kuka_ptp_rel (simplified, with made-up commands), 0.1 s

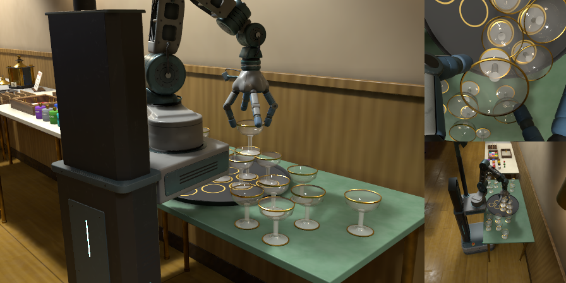R joints -55 84 1 131 1 48 16, 393 -1 929, -1 -1 -100, 69 -72 0, 83, tips 0 -52 158, 130 0 132, 0 50 158, -130 0 132. Torso joints 583. Base. Camera -729 -753 1227, 75 61 -26, 62 -78 -2

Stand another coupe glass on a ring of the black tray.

PTP_REL {A1 -1.00, A2 -3.34, A3 1.79, A4 -2.04, A5 -0.18, A6 0.22, A7 3.51}
GRIP(68.1)
